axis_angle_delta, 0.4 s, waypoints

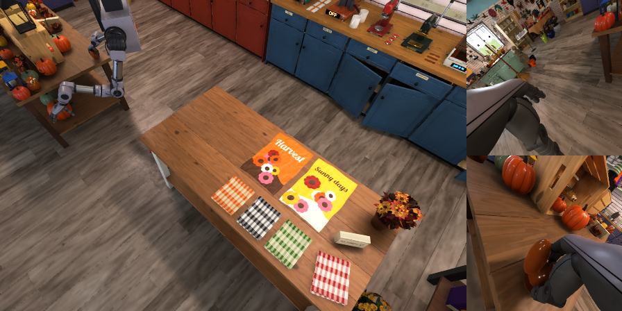R 392 -682 -21, 0 0 -100, 87 -50 0, 43, tips 15 16 124, 23 76 125, 5 74 125, -12 66 121, -32 68 109. L 555 281 155, 0 0 -100, -100 0 0, 96, tips 15 12 123, 26 -105 124, 5 -106 125, -16 -106 122, -40 -102 103. Base. Camera -182 1824 1494, -18 -53 -83, -95 32 0

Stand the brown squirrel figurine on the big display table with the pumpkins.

right position: 0.0 0.0 -0.7; rotation: -0.88 -0.15 -0.44 0.1; gripper: 2.8; thumb: 0.4 3.6 -1.1; index: -0.2 -2.3 -0.6; middle: 0.0 -1.3 -0.4; ring: 0.0 -0.2 -0.1; little: 0.0 0.0 0.0
left position: 0.0 0.0 -0.1
base: 0.0 0.0 0.0
